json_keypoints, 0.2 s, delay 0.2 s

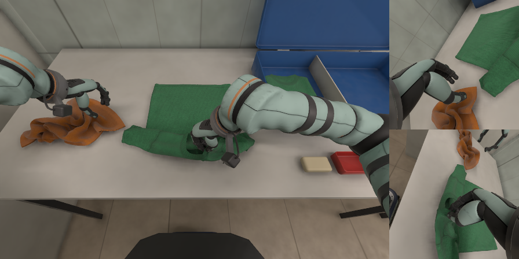R 385 -34 104, -9 -20 -97, 51 83 -22, 0, tips 14 40 101, 18 49 104, 3 48 104. L 488 256 143, 0 0 -100, -94 33 0, 32, tips 13 -17 104, 18 -62 105, 3 -62 105. Base. Head 0 44. Camera 185 1 496, 55 0 -83, 0 -100 0
{"right": {"points": [396.0, -9.8, 220.9, 379.7, -42.4, 106.1, 390.0, -25.8, 101.7], "thumb": [14.5, 39.6, 101.4], "index": [18.3, 48.7, 104.5], "middle": [3.2, 48.2, 103.9]}, "left": {"points": [487.6, 256.4, 262.5, 463.0, 264.8, 142.5, 512.1, 247.4, 142.5], "thumb": [12.7, -17.0, 104.4], "index": [17.5, -62.0, 105.1], "middle": [3.1, -61.5, 105.5]}, "base": [0.0, 0.0, 0.000], "head": [-0.002, 0.769]}

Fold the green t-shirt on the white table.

{"right": {"points": [370.3, -8.0, 197.5, 349.9, -42.0, 83.8, 360.2, -25.6, 78.8], "thumb": [15.3, 50.3, 96.4], "index": [17.3, 38.0, 100.2], "middle": [3.6, 45.0, 102.7]}, "left": {"points": [487.7, 256.3, 262.5, 463.1, 264.6, 142.4, 512.2, 247.2, 142.5], "thumb": [12.5, -17.3, 104.8], "index": [17.4, -61.2, 104.9], "middle": [3.2, -60.7, 105.4]}, "base": [-0.1, 0.1, 0.000]}
